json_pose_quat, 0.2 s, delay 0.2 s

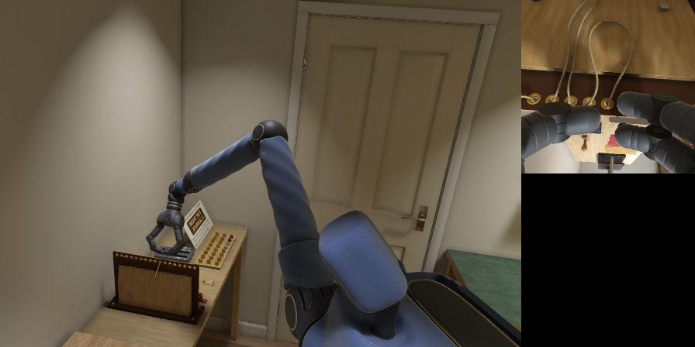R 430 -878 248, 26 55 -80, -91 42 -1, 12, tips 0 -18 158, 15 17 160, -15 17 160. Base. Camera 442 475 1073, -26 -91 -33, -97 25 7
{"arm": {"position": [0.430, -0.878, 0.248], "rotation": [0.270, -0.514, 0.797, 0.169], "gripper": 0.012, "thumb": [0.000, -0.018, 0.158], "index": [0.015, 0.017, 0.160], "middle": [-0.015, 0.017, 0.160]}, "base": [0.000, 0.000, 0.000]}

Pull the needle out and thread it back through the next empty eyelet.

{"arm": {"position": [0.434, -0.871, 0.256], "rotation": [0.143, -0.534, 0.829, 0.091], "gripper": 0.013}, "base": [0.000, 0.000, 0.001]}
